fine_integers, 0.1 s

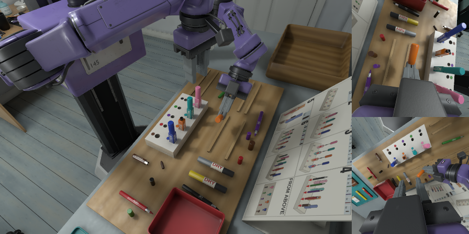R 500 29 282, 0 -1 -100, 10 100 -1, 30. L 544 103 95, 2 -58 -81, -96 -23 14, 1. Base. Camera 773 -312 610, -49 46 -74, 74 67 -7
49995,2898,28180,-1508,-31343,114,2990,54427,10280,9483,20797,-15739,5272,114,0,0,0

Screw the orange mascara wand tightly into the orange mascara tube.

50434,5867,27363,-81,-31417,-11,2989,52341,8094,13334,16078,-14059,9141,0,7,-2,-1
